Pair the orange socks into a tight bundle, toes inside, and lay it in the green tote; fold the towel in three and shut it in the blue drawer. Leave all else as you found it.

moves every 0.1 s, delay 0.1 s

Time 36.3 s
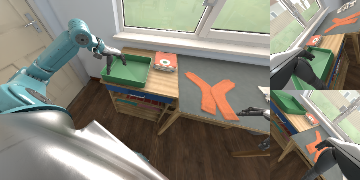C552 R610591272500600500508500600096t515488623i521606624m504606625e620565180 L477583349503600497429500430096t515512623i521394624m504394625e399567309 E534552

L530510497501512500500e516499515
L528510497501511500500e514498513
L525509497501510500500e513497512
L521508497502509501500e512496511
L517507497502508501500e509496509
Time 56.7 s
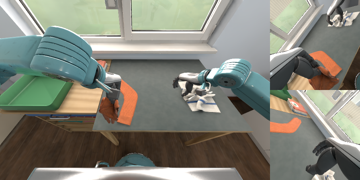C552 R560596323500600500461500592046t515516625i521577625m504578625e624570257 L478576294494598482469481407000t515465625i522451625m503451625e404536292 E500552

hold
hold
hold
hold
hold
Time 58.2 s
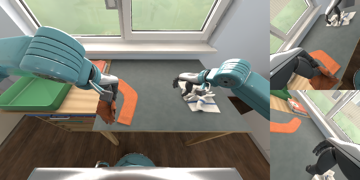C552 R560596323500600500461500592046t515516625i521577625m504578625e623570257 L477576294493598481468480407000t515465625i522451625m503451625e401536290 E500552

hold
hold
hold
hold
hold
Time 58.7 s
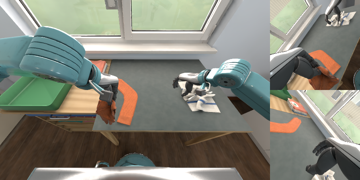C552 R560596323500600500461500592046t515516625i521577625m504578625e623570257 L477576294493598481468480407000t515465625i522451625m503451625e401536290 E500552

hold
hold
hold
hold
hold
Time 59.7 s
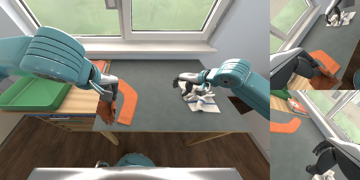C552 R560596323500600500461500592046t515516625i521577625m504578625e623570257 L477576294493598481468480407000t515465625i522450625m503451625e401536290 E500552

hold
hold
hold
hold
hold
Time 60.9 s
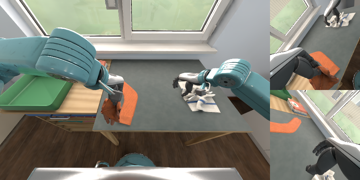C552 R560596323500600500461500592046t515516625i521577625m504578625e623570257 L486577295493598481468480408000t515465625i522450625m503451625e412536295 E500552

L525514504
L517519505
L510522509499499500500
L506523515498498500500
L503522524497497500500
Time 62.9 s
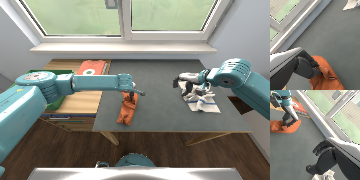C552 R560596323500600500461500592046t515516625i521577625m504578625e623570257 L494626333499599489489489401000t515465625i522450625m503451625e422562295 E500552

L499500500501500500500
L500500500
hold
Lt506455475
Lt504468485i497518490m501505495
Lt501496497i500492500m501485500
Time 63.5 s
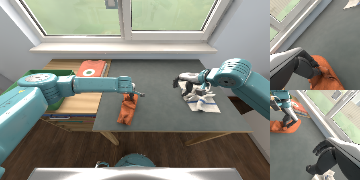C552 R560596323500600500461500592046t515516625i521577625m504578625e623570257 L494627333499599490489490401000t515465625i522450625m503451625e422562295 E500552

L500499500t500518500i500476500m501477500
Lt500523500i499476500m501474500
Lt500522500i499478499
Lt500508500i499491500m500493500
hold
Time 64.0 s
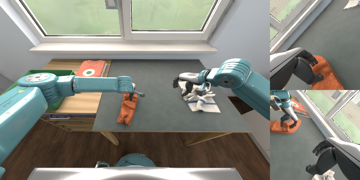C552 R560596323500600500461500592046t515516625i521577625m504578625e623570257 L494627333499599490489490401047t515485624i521423625m504422625e421562295 E500552

Li500501500
Lt500499500
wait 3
L500498500
L500494501
L500483503
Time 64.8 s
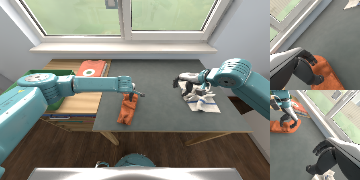C552 R560596323500600500461500592046t515516625i521577625m504578625e623570257 L494625333499599490489490401046t515484624i521423625m504422625e421561295 E500552

L499475506500498500500
L492479512501493500500
L485488520501488500500
L479496526502485501500
L475500529503482501500e500497500
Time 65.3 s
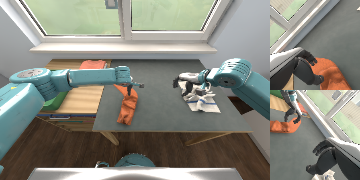C552 R560596323500600500461500592046t515516625i521577625m504578625e623570257 L488617341500600492505492400046t515484624i521423625m504422625e420557296 E500552

L474503530503481501500e501498501
L474503530502481501500e503500501
L474503530502481501500e505502501
L475502530503481501500e508501501
L475503529503481501500e510501502
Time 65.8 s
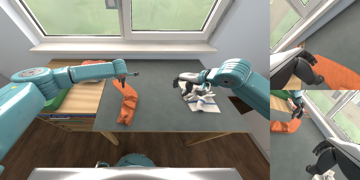C552 R560596323500600500461500592046t515516625i521577625m504578625e623570257 L474619357500600496539496408046t515484624i521423625m504422625e422557297 E500552

L474503529503481501500e513501503
L475504529503482501500e516502503
L477506527503483501500e519502503
L482511521502486501500
L488517514502491501500
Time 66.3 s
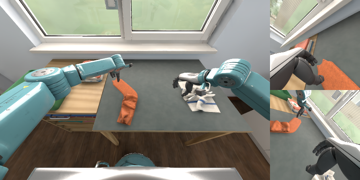C552 R560596323500600500461500592046t515516625i521577625m504578625e623570257 L461622372499600500567500425046t515484624i521423625m504422625e431559298 E500552

L494523507501496500500
L498526502
L500517501
L501506500501500501500
hold
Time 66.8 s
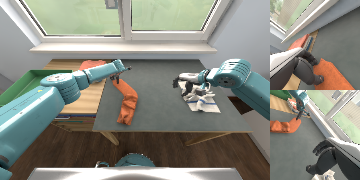C552 R560596323500600500461500592046t515516625i521577625m504578625e623570257 L460631374499600501569501428046t515484624i521423625m504422625e436563297 E500552

hold
L501501499t500497500i500503500m500503500
Lt500495500i500505500m500505500
L502501498m500505500
L502501498t500495500i500505500m500505500
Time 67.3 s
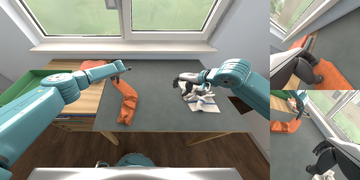C552 R560596323500600500461500592046t515516625i521577625m504578625e623570257 L460631373499600501569502428040t515482624i521426625m504426625e436563297 E500552

L501501498t501496500i500505500m500505500
L501501498t501496500i500505500m500505500
L501501498t501496500i500505500m500505500
L502501498t500495500i500505500m500505500
L502501498t500495500i500505500m500505500
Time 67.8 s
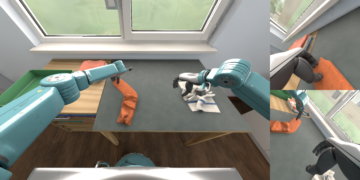C552 R560596323500600500461500592046t515516625i521577625m504578625e623570257 L461631372499600501569502428026t515476624i521434625m504434625e436564297 E500552

L502501498t500495500i500505500m500505500
L502501499t500495500i500505500m500505500
L502501499t500495500i500505500m500505500
L502501498t500494500i500505500m500505500
L502501498t500494500i500506500m500505500
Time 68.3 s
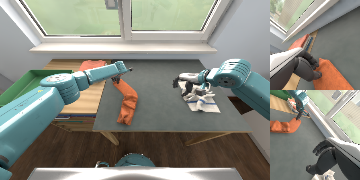C552 R560596323500600500461500592046t515516625i521577625m504578625e623570257 L462631371499600501569502428013t515470625i521442626m504441626e436564297 E500552

L502501498t500494500i500506500m500506500
L502501498t500493500i500506500m500506500
L502501498t500493499i500506499m500506499
L502501498t500493499i500507498m500506499
L502500498t500493499m500506499
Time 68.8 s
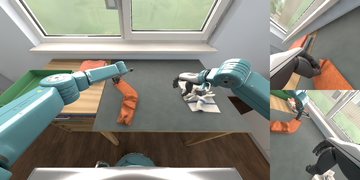C552 R560596323500600500461500592046t515516625i521577625m504578625e623570257 L463631370498600501569502428000t515462625i521449626m504449626e435564297 E500552

L502497498t500493500
L505491495499502499500t501490497i499506498m500503498
L509484490499504499500t503473488i498517493m501509495
L516477483498508498500t506459476i496526485m501515491
L521472478498510498500t507458473i497529482m501516490e484485503
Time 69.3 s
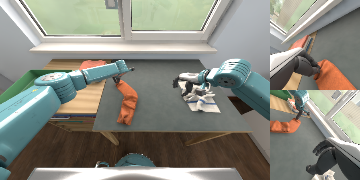C552 R560596323500600500461500592046t515516625i521577625m504578625e623570257 L466626367500600500566500425000t514458624i520452625m504451626e433562297 E500552

L522472475498512499500t509460475i497528483
L522474473499513500500t509463476i496525484m501513492
L520478472500514500500
L518483471502515501500t502504502i500495502m500496501
L516488471504516501500
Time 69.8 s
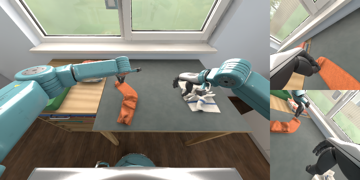C552 R560596323500600500461500592046t515516625i521577625m504578625e623570257 L478612353501600499546499411000t513453623i521455624m504453624e424556298 E500552

L514491470505517502500t503495499i499502499m501500499
L512496470506516502500t503487495i498510496m501504498e489496498
L511501470506515502500t503485493i499512495m500505497
L509507470506514501500t502489495i499509496m500503498
L508512469506513501500t502494497i499506498m499502499
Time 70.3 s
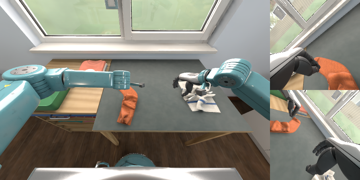C552 R560596323500600500461500592046t515516625i521577625m504578625e623570257 L485610335499599512516512402000t514453623i523451625m504451625e417556296 E500552

L506518469506512501500t501497498i499503499m500501500
L505522470506512500500t501502500i500501500m499499501e495513494
L504524470506512500500t500503500i500499500e496513494
L503522471506510500500i500499500e497514494
L502514482504506500500t501500499m500499500
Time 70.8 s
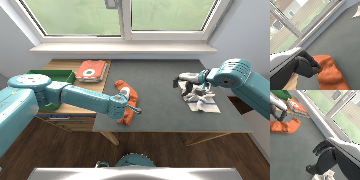C552 R560596323500600500461500592046t515516625i521577625m504578625e623570257 L488620321501597522496522403000t513457623i522450625m503450626e415561293 E500552

Lt501498499
Lm501500499
hold
Lm500501500
L500500500m500501500
L498496506499497500500t501501500i502494501m500498500
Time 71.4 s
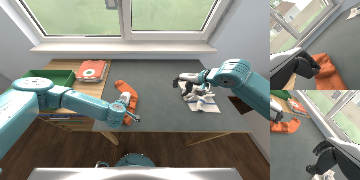C552 R560596323500600500461500592046t515516625i521577625m504578625e623570257 L489623318502597525492525403000t512458623i522452625m503449626e415564292 E500552

L496489518497492500500t501516502i502481504m500486502
L494483526495489500500t501531501i503467503m498470502
L493482528495488500500t501533501i500465501m501473500
L492484528495488500500t501522499m501483498e504488506
L492487528496488499500t501509499i498487496m501490498e505489505
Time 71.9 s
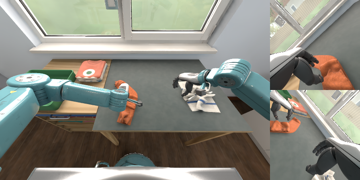C552 R560596323500600500461500592046t515516625i521577625m504578625e623570257 L485615330498599517511517402057t514491624i523418628m503420626e416559294 E500552

L491491527496488499500i499496497e505492504
L489495526496488499500m500497500e505495503
L488500526497488499500i499500500
L487503527498487499500
L487505526498487499500t501499501i499501500
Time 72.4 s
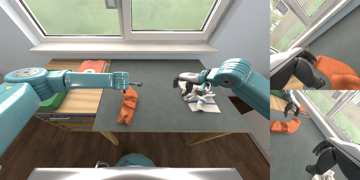C552 R560596323500600500461500592046t515516625i521577625m504578625e623570257 L479613344497599510534510406064t514493624i522414626m504415626e419557296 E500552

L487506526498488499500
L486507526498488499500
L485507526498488499500
L486506526498488499500e513499503
L486506526498488499500e515498503
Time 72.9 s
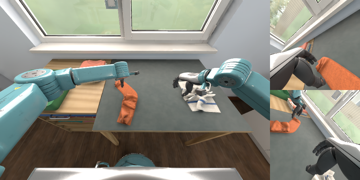C552 R560596323500600500461500592046t515516625i521577625m504578625e623570257 L472616357497600505552506415062t515492625i521415626m504415626e422558296 E500552

L487507525498488499500e516500503
L488510522498489499500
L490513518499492499500
L494518512500495499500
L497523506500497500500
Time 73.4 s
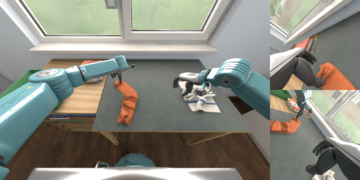C552 R560596323500600500461500592046t515516625i521577625m504578625e623570257 L465622368499600501568501426062t515492625i521415626m504415626e431559298 E500552

L499526502
L499521500
L500510500
L500502500
hold
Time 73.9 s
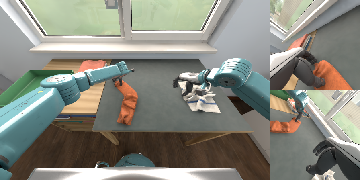C552 R560596323500600500461500592046t515516625i521577625m504578625e623570257 L465631369499600501569501427062t515492624i521415626m504415626e436564297 E500552

hold
L500501499t500496500i500505500m501505500
L501501498
L502501498t500496500m500505500
L502501498t500496500i500505500m500506500
L502501498t500496500i500505500m500506500
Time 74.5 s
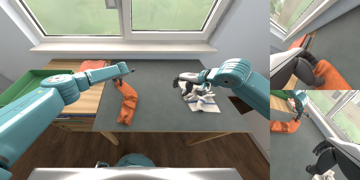C552 R560596323500600500461500592046t515516625i521577625m504578625e623570257 L466631368499600501569501427053t514488624i521420626m504420626e436564297 E500552

L501501498t501496500i500505500m500506500
L501501498t501496500i500505500m500506500
L502501498t501496500i500506500m500506500
L502501498t500495500i500506500m500506500
L502501498t500495500i500506500m500506500
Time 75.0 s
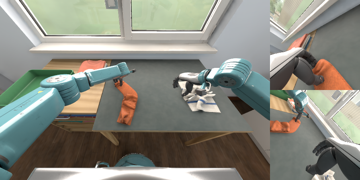C552 R560596323500600500461500592046t515516625i521577625m504578625e623570257 L467631367499600501569501427039t515483624i521429626m504429626e436564297 E500552

L501502498t501495500i500506500m500506499
L501502498t501495500i500506500m500506499
L501501498t501495500i500506500m500506500
L501501498t501495500i500506500m500505500
L501502498t500494500i500506500m500505500
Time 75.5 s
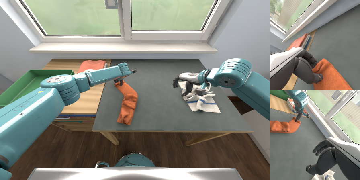C552 R560596323500600500461500592046t515516625i521577625m504578625e623570257 L468631366499600501569501427024t515478625i521438626m504438626e435565297 E500552

L502502498t500494500i500506500m500506500
L502502498t500494500i500506500m500505500
L501502498t501494500i500507500m500506500
L501502498t501493500i500507500m500506500
L501502498t501493499i500508498m500506499
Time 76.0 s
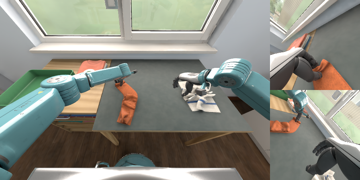C552 R560596323500600500461500592046t515516625i521577625m504578625e623570257 L469631366499600501569501427010t515472625i521447626m504446626e435565297 E500552

L501502498t501492499m500506499
L501502498t500492500m500506500
L501502498t502481495i499510496m500505497
L502502497t504465485i497521489m501512493
L502501497t507453473i495529482m502517489
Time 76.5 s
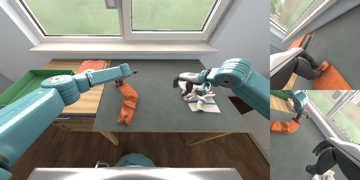C552 R560596323500600500461500592046t515516625i521577625m504578625e623570257 L469631365499600501569502427002t515468625i522451625m504450626e435565297 E500552

L501498498t506454474
L502492498500501500500m502516491
L504485496499502499500e494490502
L507477492498505499500m502517491e490486503
L509474490498507498500m502517490e488486503
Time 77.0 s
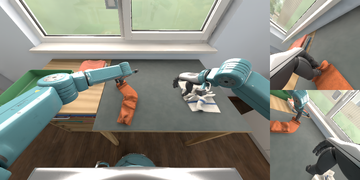C552 R560596323500600500461500592046t515516625i521577625m504578625e623570257 L471626363500600500567500426001t515467625i522451625m504451626e434563297 E500552

L506482494
Lt506454474
hold
L500500500
hold
L502498498499501500500
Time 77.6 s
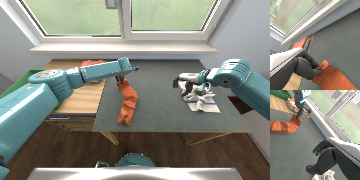C552 R560596323500600500461500592046t515516625i521577625m504578625e623570257 L473620361501600499563498422001t515467625i522451625m504452626e430560298 E500552

L510488489499507499500
L518479479499512499500
L517479474500515500500
L514484474502516501500
L511489475504517502500
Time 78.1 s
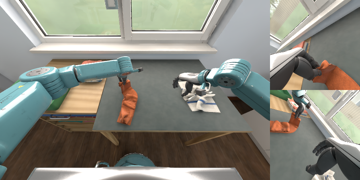C552 R560596323500600500461500592046t515516625i521577625m504578625e623570257 L480612351501600499545499411001t516467625i522451625m504452626e425557297 E500552

L510492475506517502500e485495498
L509496474506517502500e486496498
L508500474506516502500e487500497
L507506473506515501500e489504495
L507511472506514501500e490507495
